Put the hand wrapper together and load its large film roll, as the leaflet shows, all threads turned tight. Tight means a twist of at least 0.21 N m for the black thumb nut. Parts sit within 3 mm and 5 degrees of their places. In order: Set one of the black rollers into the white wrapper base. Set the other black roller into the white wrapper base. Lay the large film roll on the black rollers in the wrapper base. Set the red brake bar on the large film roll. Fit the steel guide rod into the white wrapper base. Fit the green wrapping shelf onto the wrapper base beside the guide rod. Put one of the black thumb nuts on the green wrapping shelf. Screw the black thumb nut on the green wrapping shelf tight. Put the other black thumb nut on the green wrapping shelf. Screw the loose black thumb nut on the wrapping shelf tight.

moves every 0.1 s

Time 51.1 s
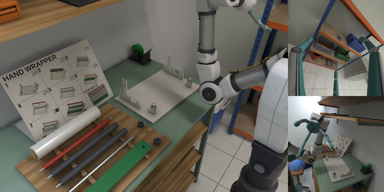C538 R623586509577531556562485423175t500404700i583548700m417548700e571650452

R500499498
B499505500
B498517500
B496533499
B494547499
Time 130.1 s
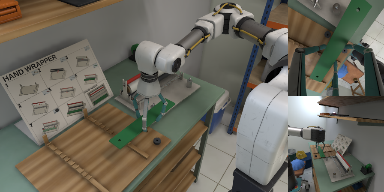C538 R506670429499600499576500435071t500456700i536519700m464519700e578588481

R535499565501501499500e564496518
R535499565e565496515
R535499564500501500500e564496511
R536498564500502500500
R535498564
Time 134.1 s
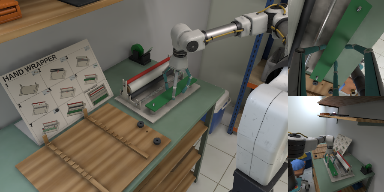C538 R537680487499600501574501433073t500456700i536521700m463521700e628590487

Rt500499500i501500500m499500500
R500498499499500498500t500498500i501499500m499499500
R500492499t500498500i502500499m498500499
R499483498500499499500t500497500i503500500m497500500
R498471494500498500500t500491500i509505500m491505500
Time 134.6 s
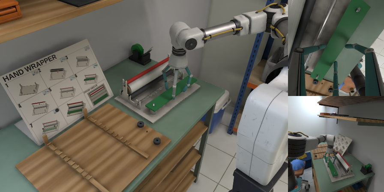C538 R537678487501600499574499433079t500451700i539521700m460521700e627589487

R497464487500496500500i509506500m491506500e501483500
R491467470500494500500t500496499m494505499e494486501
R485476454500491500500e486490502
R480487439500489500500t500501500e476497503
R477493432500488500500e468498503
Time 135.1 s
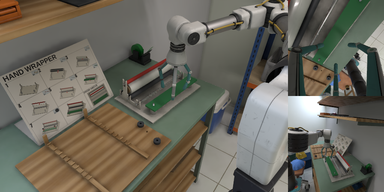C538 R533668472500600500581500441096t500446699i547527700m453527699e623585487

R477497429500487500500
R476498428500487500500
R476499427500487500500
R476499427500487500500
R476499427500487500500e444501494
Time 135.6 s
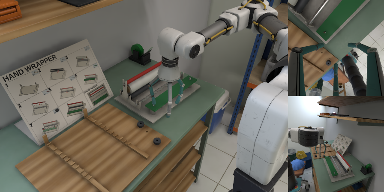C538 R523667444501600500590500457096t500446700i547527700m453527699e604585487

R477501428500488500500
R479506433500488500500
R481514441499490500500
R487523457499493501500
R492528474499496501500
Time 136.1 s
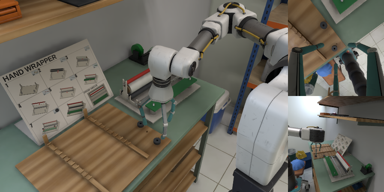C538 R515672420501600500595500470096t500446700i547527700m453527699e582588483

R497524487
R499515495
hold
hold
hold
hold
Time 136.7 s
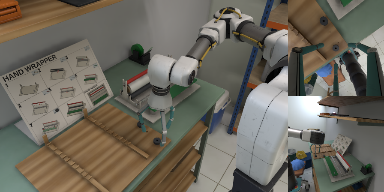C538 R515678419500600500596500471096t500446700i547527700m453527699e580593482

R500504499t500506500i496498500m505498500
R500509499t500511500i491495500m510495500
R500513499t500512500i490494500m511494500
R500515499t500512500i490494500m510494500
R500515498501499500500t500512500i489494500m510494500
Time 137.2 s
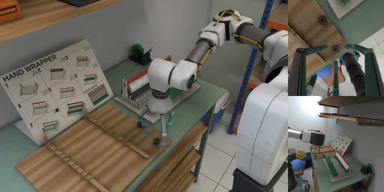C538 R515682419500600500596500471066t500462700i535520700m466520699e580595482

R499515499t500512500i489494500m510494500
R499516499t500501500i498499499m501499500
R499516499500500500500t500507498i491495497m508495498
R500513499t500503500i497498500m502499500
R500509499t500504500m504498500
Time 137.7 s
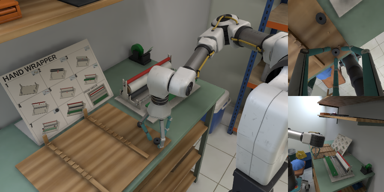C538 R515688419500600500596500472043t500472699i524514699m475514699e579599481

Rt500503500i497498500m504498500
Rt500512497i485491496m516491496
Rt500501500i497498500m502499500
Rt500496501i504503501m496503501
Rt500493502i508505502m492505502
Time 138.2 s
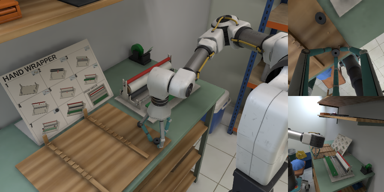C538 R515689419500600500596500472038t500474699i521512699m478513699e580600481

Rt500497501i504503501m496502501
Rt500504500i497498500m503498500
hold
Rt500505500i496497500
Rt500505500i496498500m504498500
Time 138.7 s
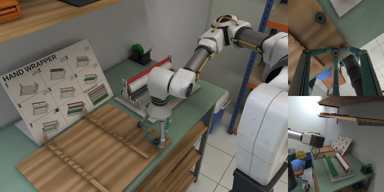C538 R515689419500600500596500472032t500478699i520511699m480512699e580600481

Rt500505500i496498500
Rt500505500i496498500m503498500
Rt500501500i500499500m504498500
Rt500504498i494496498m506496498
Rt500512496i484491494m515491495
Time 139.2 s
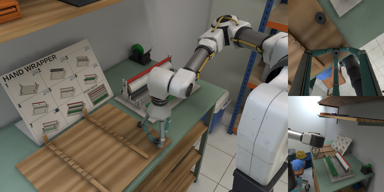C538 R515689419500600500596500472026t500482699i517510699m483510699e580600481

Rt500520493i474486489m523486490
R500495498t500520493i474485489m525486489
R500488498500499500500i476485489
R500478499500498500500
R500467501500496500500i476484489
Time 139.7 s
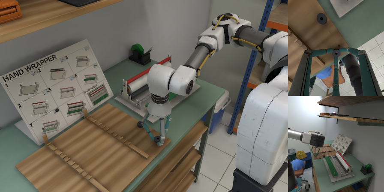C538 R515685419500600500596500473023t500483698i516510699m484510699e580598481

R499460510500492500500e509470506
R498456524501487500500
R497461540500481500500
R497473554500476499500
R497485564500473499500
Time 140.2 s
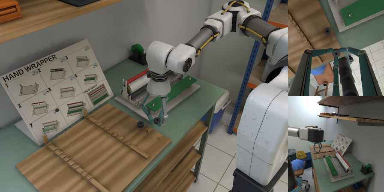C538 R514671432500600500600500495023t500483698i516510699m484510699e586587484

R496493568500471499500
R496496566500473500500
R497498561501477500500
R497500551501483500500
R498503539
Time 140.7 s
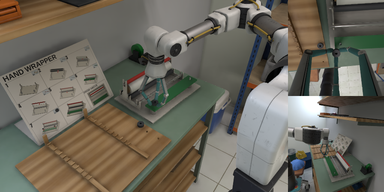C538 R512670457501600500596500527023t500483698i516510699m484510699e597585487

R499505526
R499505514e506500501
hold
hold
hold
hold
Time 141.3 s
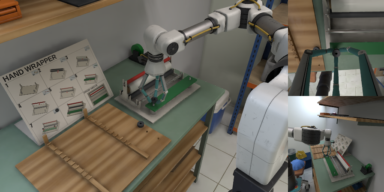C538 R512672463501600500596499529023t500483698i516510699m484510699e599585487

R500499498
hold
R500499497
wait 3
R499501499500500501500
R498504500
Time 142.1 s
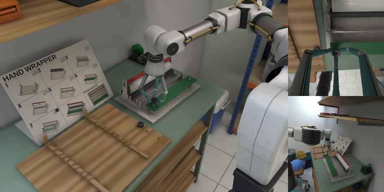C538 R512672463500600500596500529023t500483698i516510699m484510699e599585487

R498506500
R498506499
R499505499
R500504498
R500504498t500518494i475485489m526486489
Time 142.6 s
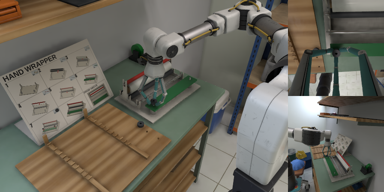C538 R511675463500600500596500529023t500483698i516510699m484510699e598586487

R500504498500501500500
R500504499499505500500
R500502499499512500500
R500499498500530501500
R500499498500549500500
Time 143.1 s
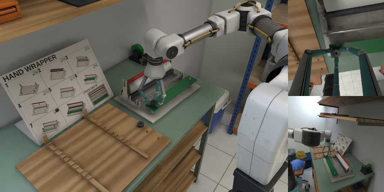C538 R511676463499600500599501510023t500483698i517509699m485511699e599587487

R500499498500563500500i474487489m524484489e502503500
R500499498500569500500
R500499498500571500500
R500499498500572500500e501504500
R500499498499573500500
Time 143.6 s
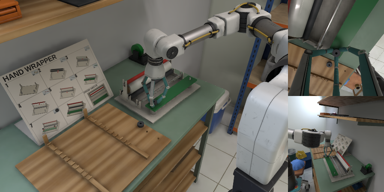C538 R511676463500600500566500425023t500483698i517509699m485510698e599589487

R499499497499573500500
R499499497499573500500t500518494i473488489m522484490
R499499497500573500500e502504500
R499499497500573500500
R499499497500573500500
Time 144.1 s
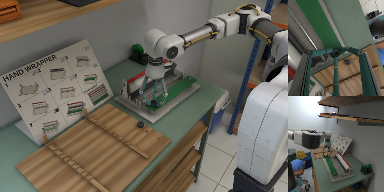C538 R511676463500600500472500404023t500482699i516509699m485509698e599591487

R499499497499573500500
R499499497499573500500e502504500
R499499497500573500500
R498499497500573500500
R498499498500572500500m524487490
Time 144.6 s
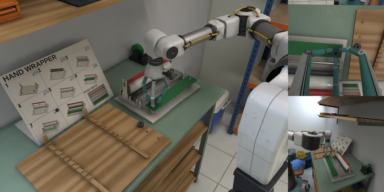C538 R512676463500600500404500472023t500482699i515509698m483508698e599593487

R499499498500572501500e504506500
R499499498500573501500
R499499498500573501500
R498499498499573500500i476487491m525488490e503506500
R499499498499573500500
